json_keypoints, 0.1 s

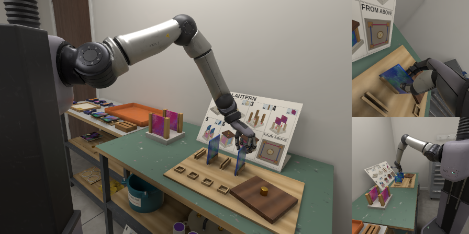R 164 -656 106, -1 0 -100, -64 -76 1, 23, tips 12 22 104, 20 57 105, 5 57 105, -9 34 56. Base. Camera -489 -350 438, 95 -6 -31, -5 -100 4
{"arm": {"points": [165.7, -656.1, 225.6, 178.0, -639.5, 105.5, 150.6, -672.1, 105.7], "thumb": [12.5, 21.7, 104.3], "index": [19.6, 57.0, 105.4], "middle": [4.9, 56.8, 104.9], "ring": [-8.7, 34.0, 55.6]}, "base": [0.0, 0.0, 0.000]}

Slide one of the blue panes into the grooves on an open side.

{"arm": {"points": [165.2, -655.8, 223.0, 177.7, -639.3, 102.9, 150.3, -671.8, 103.1], "thumb": [12.6, 21.9, 104.5], "index": [19.4, 57.1, 105.4], "middle": [4.4, 56.7, 104.9], "ring": [-8.7, 34.0, 55.7]}, "base": [0.2, 0.0, 0.000]}
